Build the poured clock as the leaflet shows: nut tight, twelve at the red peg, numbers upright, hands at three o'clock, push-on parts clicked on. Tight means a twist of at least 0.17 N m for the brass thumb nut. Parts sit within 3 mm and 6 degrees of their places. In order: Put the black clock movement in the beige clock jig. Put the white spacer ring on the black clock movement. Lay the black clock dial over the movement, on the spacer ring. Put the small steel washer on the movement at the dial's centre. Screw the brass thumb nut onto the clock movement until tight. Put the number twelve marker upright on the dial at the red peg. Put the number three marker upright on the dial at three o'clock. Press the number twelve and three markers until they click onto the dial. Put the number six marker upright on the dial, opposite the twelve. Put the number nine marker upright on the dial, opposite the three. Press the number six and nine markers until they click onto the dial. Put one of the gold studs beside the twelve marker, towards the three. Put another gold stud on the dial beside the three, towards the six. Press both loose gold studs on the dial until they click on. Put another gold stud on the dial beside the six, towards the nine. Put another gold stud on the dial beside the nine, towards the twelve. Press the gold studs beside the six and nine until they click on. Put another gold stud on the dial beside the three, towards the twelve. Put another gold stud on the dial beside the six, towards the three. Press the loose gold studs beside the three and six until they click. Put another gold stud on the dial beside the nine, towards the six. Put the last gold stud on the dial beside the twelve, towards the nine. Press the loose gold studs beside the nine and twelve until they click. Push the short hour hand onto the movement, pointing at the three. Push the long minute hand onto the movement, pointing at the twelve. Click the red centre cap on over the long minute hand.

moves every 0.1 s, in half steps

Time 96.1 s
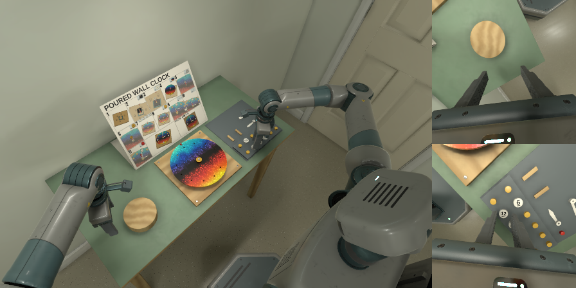C555 R560739420500600500504500600034e645671429 L432711319500600500536500407080e429640233

hold
R501514496
R501528496
R501538496
R501534498
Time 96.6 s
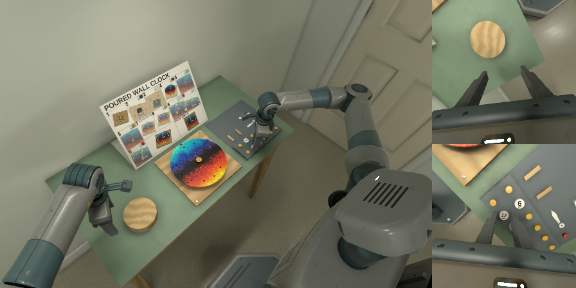C555 R560744419500600500504500600034e645672428 L432711319500600500536500407080e429640233

R501522498
hold
hold
R503498499500500500477
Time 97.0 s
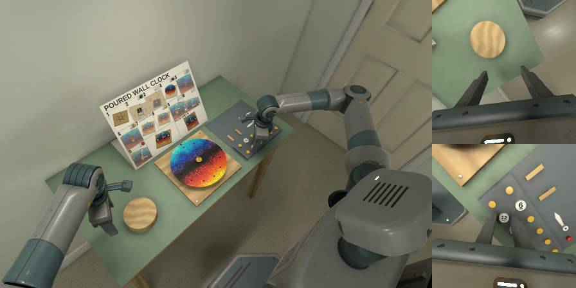C555 R560747419500600500504500600034e645674428 L432711319500600500536500407080e429640233

hold
hold
R501498498
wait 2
R499482497
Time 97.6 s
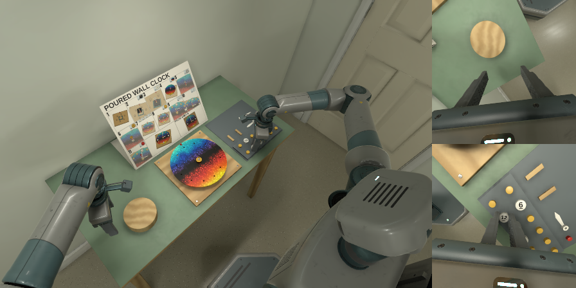C555 R561747419500600500504500600022e645674428 L432711319500600500536500407080e429640233

R494462498500502500500
R476444495500508500500
R450440492500516500500
R413454487501524498500
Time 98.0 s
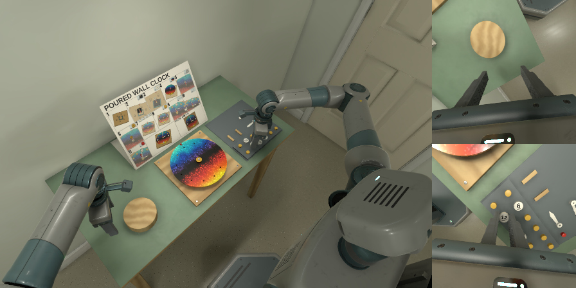C555 R557739419500600500508500600022e641672430 L433711318500600500536500407080e429640233

R385472483501532498500e373502521
R368486481500536500500e356504515
R365490479502538501500
R365490478501540503500
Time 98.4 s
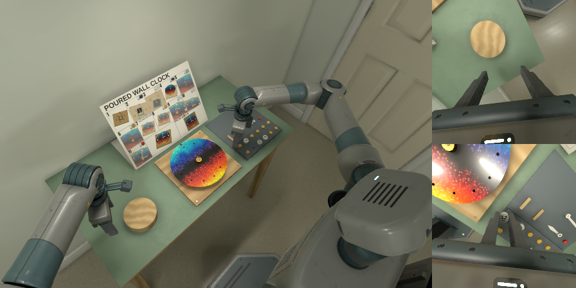C555 R535735416501600499529500596022e618672432 L432711319500600500536500407080e429640233

R367490478501540503500
R367490480501540503500
R366490482502538501500
R364490481502538501500
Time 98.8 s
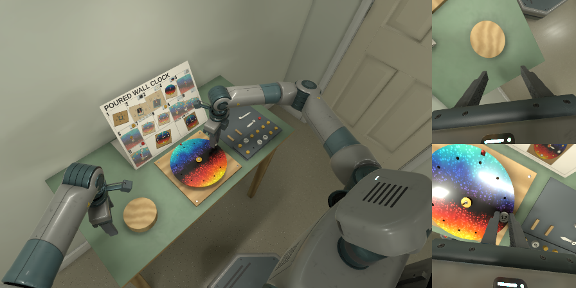C555 R511734413501600499551500586022e594673430 L432711318500600500536500407080e429640233

R367492480502538501500
R378492482501536503500
R397496485501530503500
R429510491501520503500
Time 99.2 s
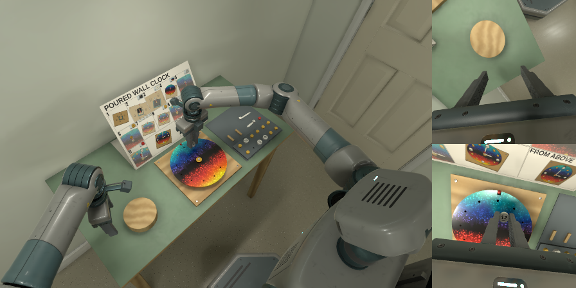C555 R489733410501600499569500573022e572672423 L432711318500600500536500407080e429640233

R462522494501510503500
R487522500
R499510502501502503500
hold
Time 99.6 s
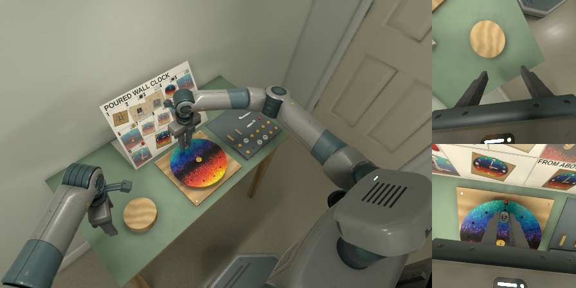C555 R483736409500600500572500569022e568674420 L432711318500600500536500407080e429640233

R503498499
hold
hold
hold
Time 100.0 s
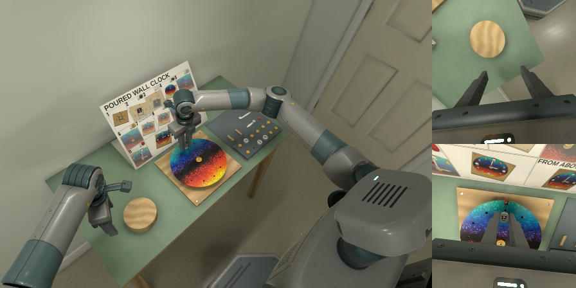C555 R483736409500600500572500569022e568674421 L432711318500600500536500407080e429640233

R504498501
R506498502
hold
hold
hold
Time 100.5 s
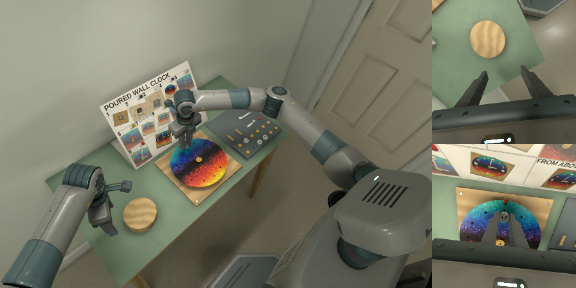C555 R484736409500600500572500569022e568674421 L432711318500600500536500407080e429640233

R495504507
R488508515500502500500
R489510513
R495510507
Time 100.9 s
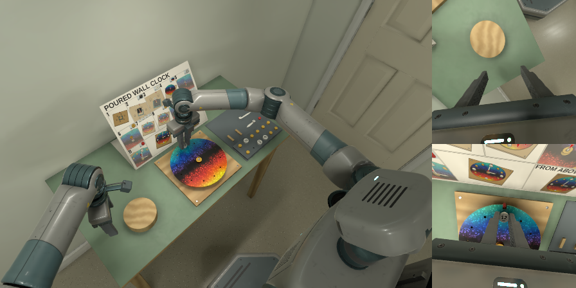C555 R482738411501600500573500568022e567674420 L432711318500600500536500407080e429640233

R500512500
R503514499
hold
hold
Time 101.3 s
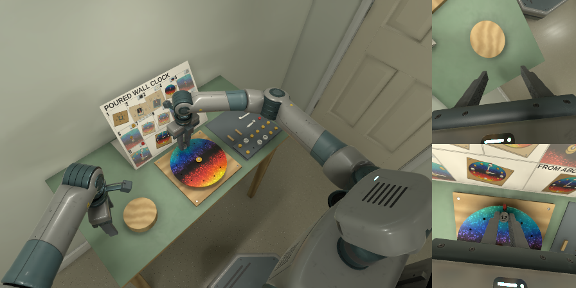C555 R482740411500600500573500568022e567676420 L432711318500600500536500407080e429640233

hold
hold
R502500501500500500511
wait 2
R503498499
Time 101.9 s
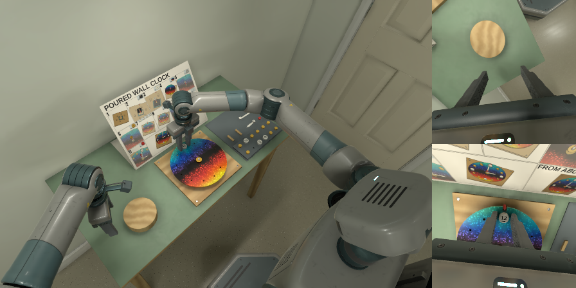C555 R482740411500600500573500568033e566676420 L432711318500600500536500407080e429640233

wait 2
R503490499
R503474499
R512458502500494500500
R532446506500482500500
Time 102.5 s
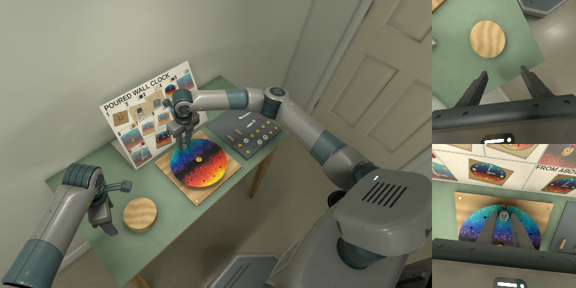C555 R482737411500600500572500569033e567674420 L432711318500600500536500407080e429640233

R562454510500462500500
R596474517500440500500
R620494521500422500500
R634504524498412499500
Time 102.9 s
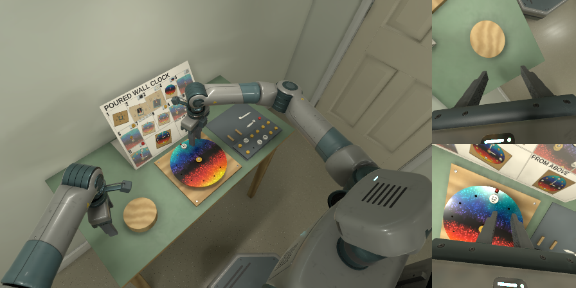C555 R496731414500600501547499588033e580671426 L432711318500600500536500407080e429640233

R638506524498410499500
R640508525498408499500
R641508523498408499500
R642508525499408497500
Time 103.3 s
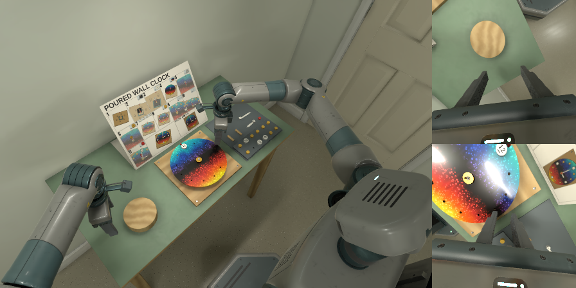C555 R520733418499600500493500600033e605671432 L432711318500600500536500407080e429640233

R642506525499408497500
R640508525499408497500e637488498
R641508523499408497500e634484490
R639508522501410498500
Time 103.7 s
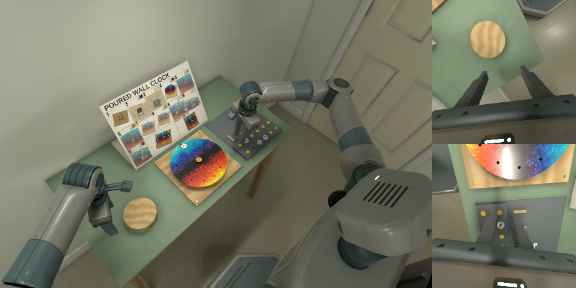C555 R545734423500600500441500580033e630669432 L432711318500600500536500407080e429640233

R629506520500416500500
R613508518498426499500
R584512514498444499500
R550522508499466497500
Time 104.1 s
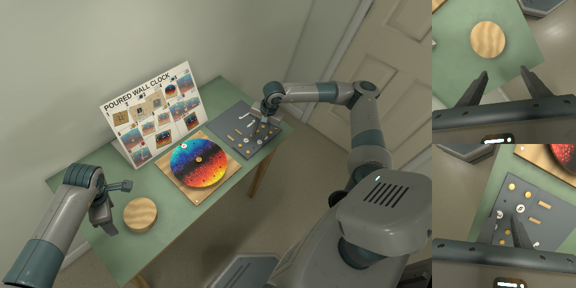C555 R565736426499600500411499545033e651667427 L433711318500600500536500407080e429640233

R523524502501484498500
R507516498
hold
hold
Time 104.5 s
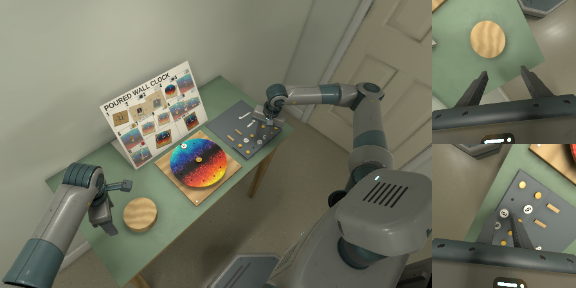C555 R568739427500600500408500539033e653668426 L432711319500600500536500407080e429640233

hold
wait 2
R499498497
hold
R499498497
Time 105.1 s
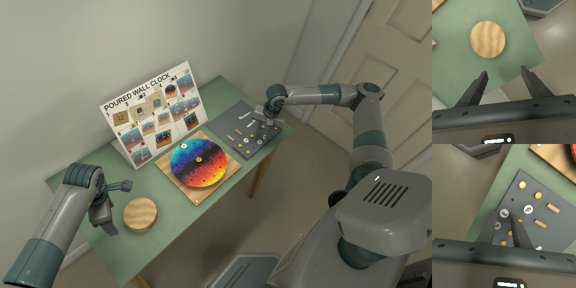C555 R568739427500600500408500539033e653668426 L432711319500600500536500407080e429640233

hold
hold
R501514498
R501528498
R501538498
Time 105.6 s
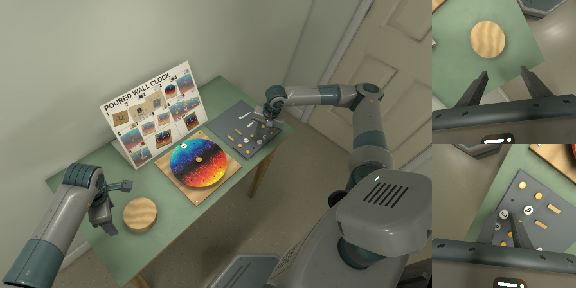C555 R568742427500600500408500539033e653669426 L433711318500600500536500407080e429640233

R501534498
R500522500
R501510498
hold
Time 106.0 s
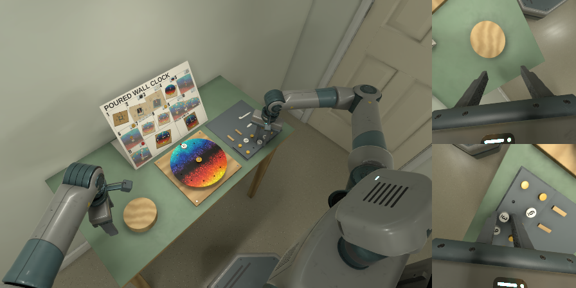C555 R568746427500600500408500539033e653671426 L432711319500600500536500407080e429640233

R499498497500500500478
hold
R501498498
hold
hold
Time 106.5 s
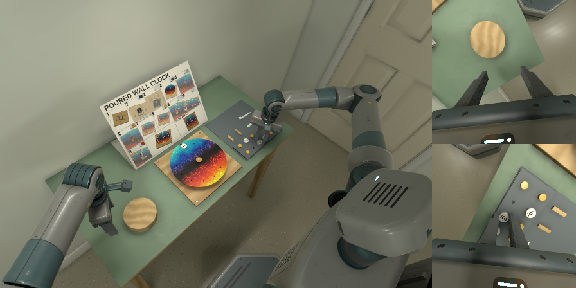C555 R568747427500600500408500539022e652671426 L432711319500600500536500407080e429640233

hold
R501480498
R495462496
R475444493
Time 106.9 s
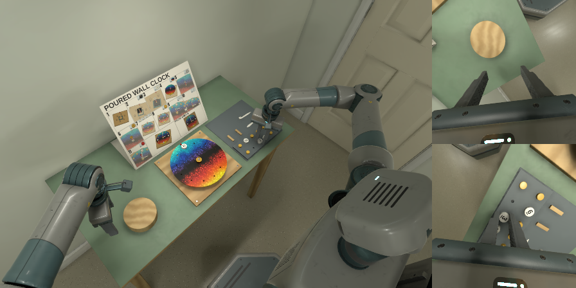C555 R567743427500600500408500539022e653670426 L433711319500600500536500407080e429640233

R448442485e444486520
R415454477500498500500
R388470469
R375484464500496500500
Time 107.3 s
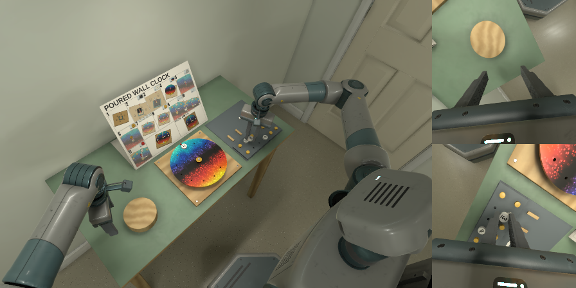C555 R555736423500600500408500538022e639669430 L433711319500600500536500407080e429640233

R368486464
R368486464
R370486464502498501500
R380488466e369496496
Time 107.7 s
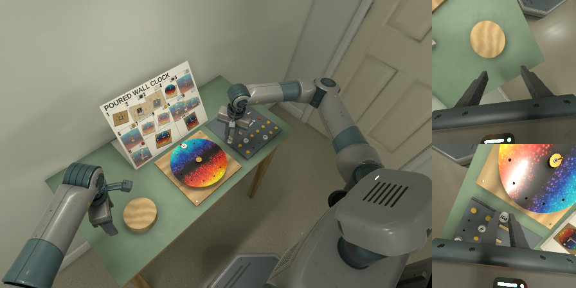C555 R529734417501600500407501537022e615671433 L432711319500600500536500407080e429640233

R397492472501498503500
R430506480
R462518488
R487518495
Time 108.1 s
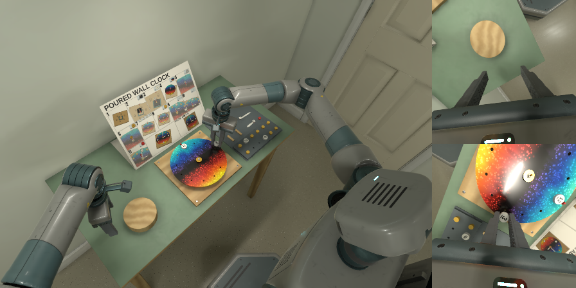C555 R516735413500600500407500536022e600671431 L432711318500600500536500407080e429640233

hold
hold
hold
R501498498
R501500496
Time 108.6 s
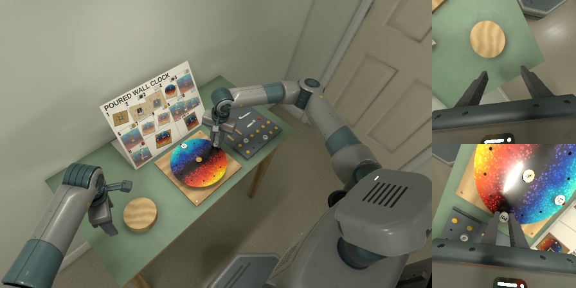C555 R516736413500600500407500536022e600671431 L432711318500600500536500407080e429640233

R498504489
R494508481
R494510481500502500500
R498510489
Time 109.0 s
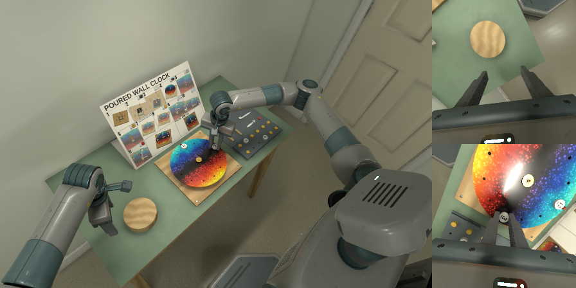C555 R515738411500600500407500537022e598672431 L432711318500600500536500407080e429640233

R500512496
R503514499
R503510499
hold
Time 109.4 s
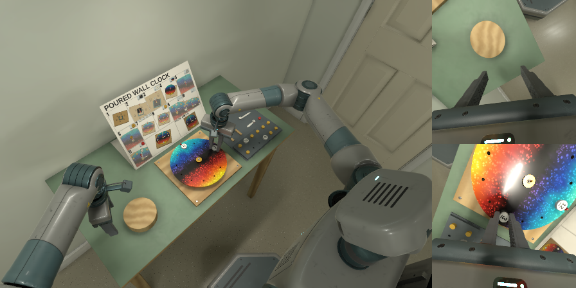C555 R515740411500600500407500537022e598673431 L432711318500600500536500407080e429640233

hold
R501500498
hold
R501500498500500500511
hold
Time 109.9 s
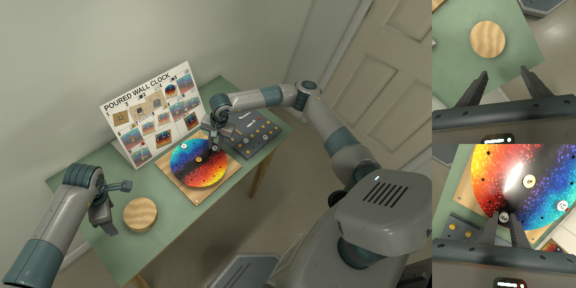C555 R515740411500600500407500537033e598674431 L432711318500600500536500407080e429640233

hold
hold
R503496499
R503484499
R500472500500498500540
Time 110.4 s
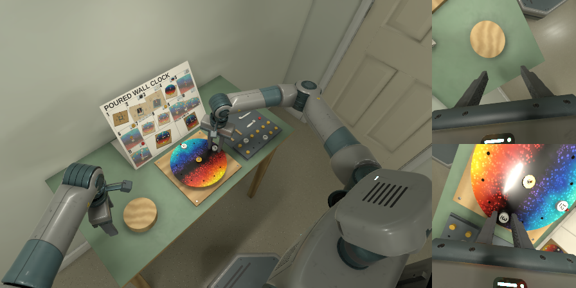C555 R515740411500600500407500537033e598673431 L432711318500600500536500407080e429640233

R492468499500494500540
R481476499500488500540
R466486500500478500540
R451494501500468500540
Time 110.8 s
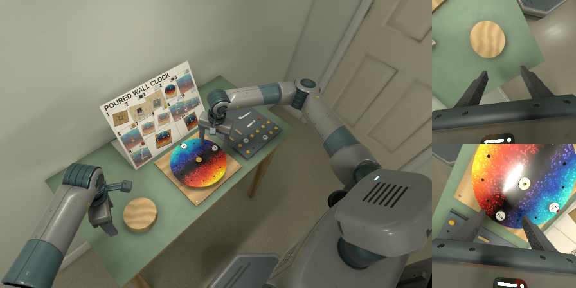C555 R512735411500600500405500531104e595671430 L432711318500600500536500407080e429640233

R441498499500460500520
R439498498500460500500
R447500499502466501500
R460504500502474501500
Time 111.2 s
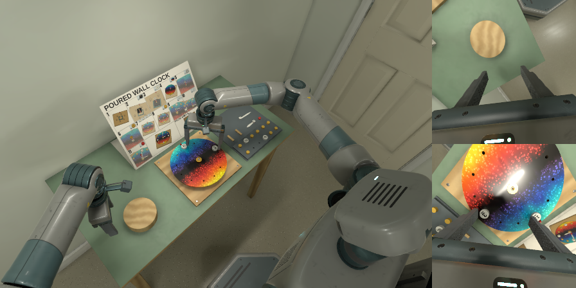C555 R501735411501600500400501508124e584671428 L432711318500600500536500407080e429640233

R478514501
R492524499499494502500
R500530500499498502500
R503532499
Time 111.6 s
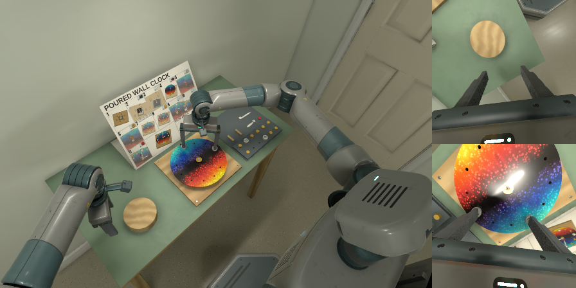C555 R498738411500600500400500501124e582672427 L432711318500600500535500407080e429640233

R503538499
R503546499
R503548499
hold
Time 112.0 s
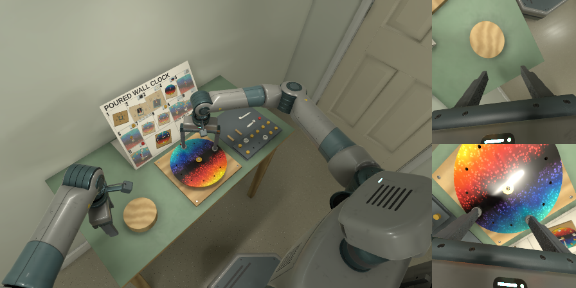C555 R498738411500600500400500501123e581673427 L433711318500600500535500407080e429640233

hold
R504532500
R504512500
R508478501500498500500
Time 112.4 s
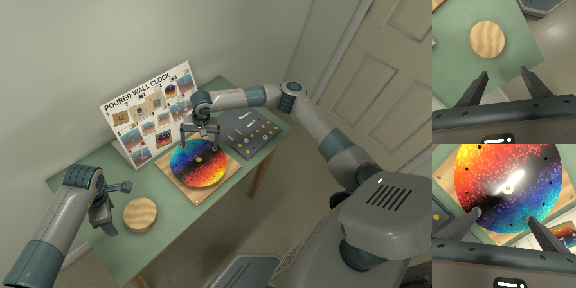C555 R498738411500600500400500501123e582673427 L432711318500600500536500407080e429640234

R514442503500494500460
R533426508500486500460
R555432512500476500460
R577468518500466500460
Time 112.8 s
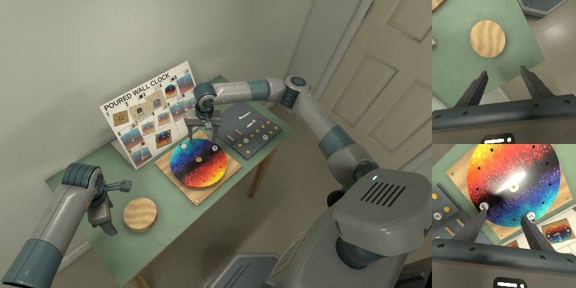C555 R501730412500600500400500495084e586667429 L432711319500600500536500407080e429640233

R586492526500460500460
R593510530500458500480
R595514531498456499500
R596512529498456499500
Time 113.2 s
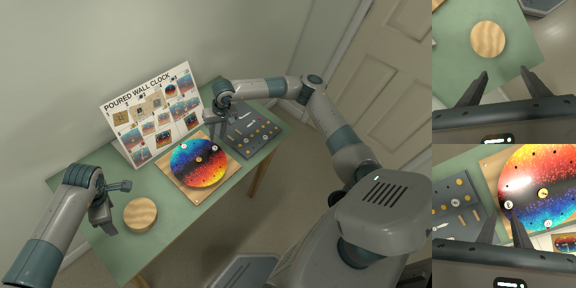C555 R516728417500600500404500472033e602667432 L432711318500600500536500407080e429640233

R595512527499456497500
R595512527501456498500
R595514527500456500500
R594514529500456500500
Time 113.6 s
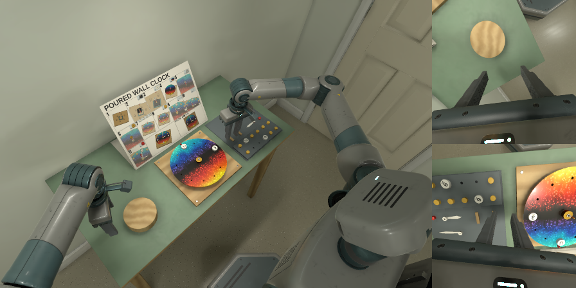C555 R535731422500600500417500444033e619668433 L432711318500600500536500407080e429640233

R592514528500458500500
R581516524501462498500e576496492
R566520518501470498500e559496492
R541528511501480498500
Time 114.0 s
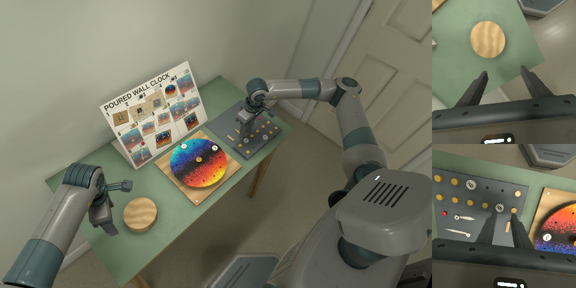C555 R549734427500600500433500426033e634667431 L433711318500600500536500407080e429640233

R521534506
R506526500
R503512499500500500500
hold
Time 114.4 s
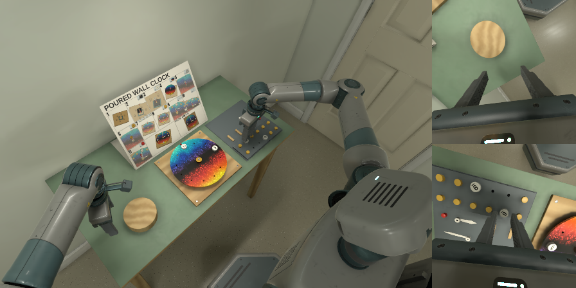C555 R552739428500600500436500423033e637669431 L432711319500600500536500407080e429640233

hold
hold
R501514498
R501530498
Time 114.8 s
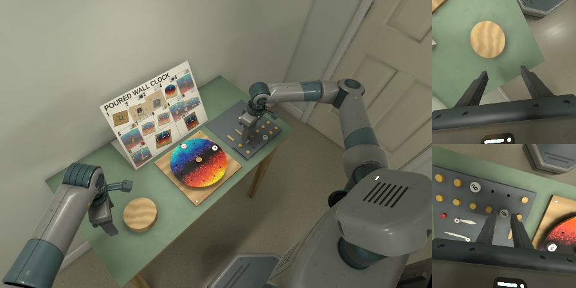C555 R552740428500600500436500423033e637669431 L433711319500600500536500407080e429640233

R503540499
R503534499
R503522499
R501510498
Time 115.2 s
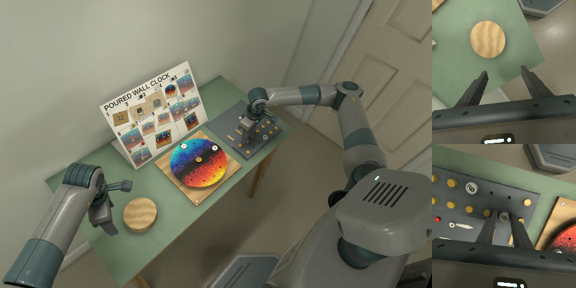C555 R552746428500600500436500423033e637672431 L432711319500600500536500407080e429640233

hold
R501498498500500500478
hold
hold
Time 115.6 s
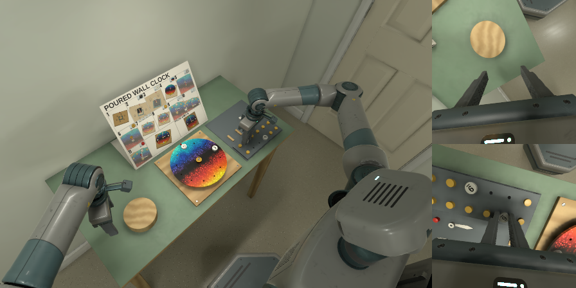C555 R552746428500600500436500423022e637672430 L432711319500600500536500407080e429640233

R501498498
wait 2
R501484498
R500468496500502500500
R489448483500508500500
R476440468500518500500
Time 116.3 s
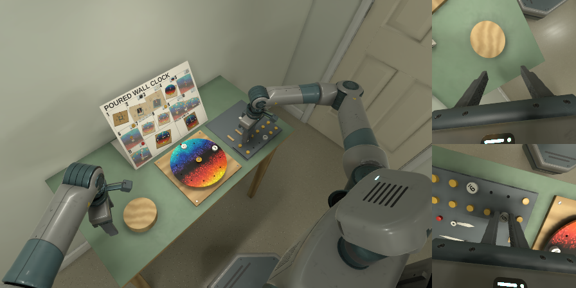C555 R552742427500600500435500424022e636670431 L433711319500600500536500407080e429640233

R457450439500536500500
R437468417500552500500
R424482399500562500500e398504509
R419488391500566500500e389508506
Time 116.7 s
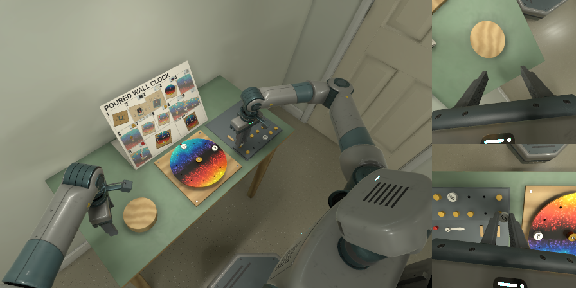C555 R544736417500600500420500440022e625670432 L433711318500600500536500407080e429640233

R418488388500566500500e382508501
R420488389497568501500e377512493
R419488391497568501500e375508487
R422488394499566502500
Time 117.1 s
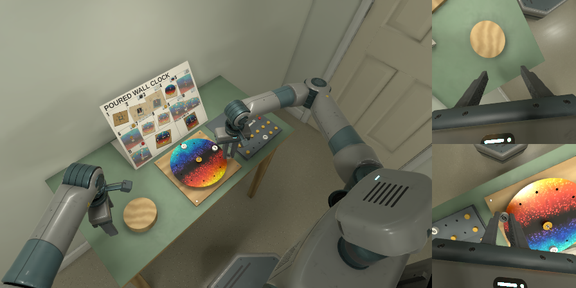C555 R527734395500600500402500483022e603671432 L432711318500600500536500407080e429640233

R431492406500558500500
R445496424500546500500
R467510451500530500500
R484520473499516502500
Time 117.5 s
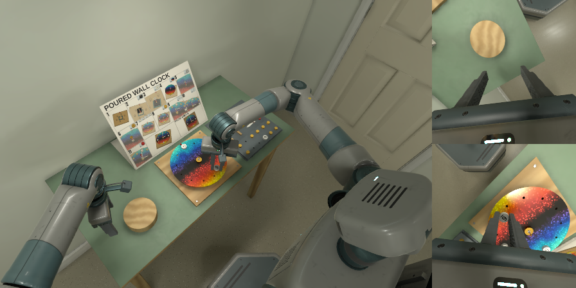C555 R516733381501600500401501513022e586672428 L432711318500600500536500407080e429640233

R497518490
hold
R502502501
hold
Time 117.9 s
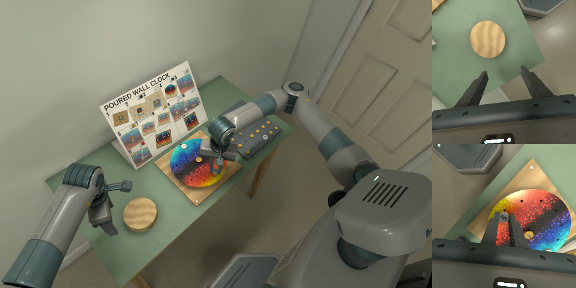C555 R515736380500600500401500515022e585674428 L432711318500600500536500407080e429640233

hold
hold
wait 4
R502502490
R501508481500498500500
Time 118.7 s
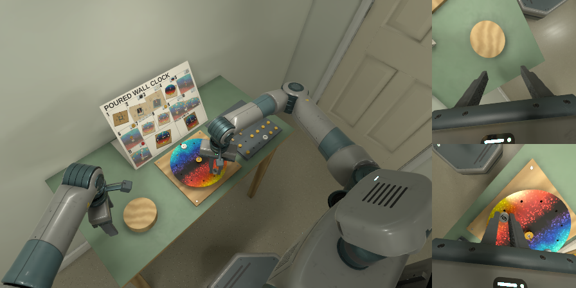C555 R515736379500600500401500515022e585674428 L432711318500600500536500407080e429640233

R501510481
R500512487
R501512496
R503514499
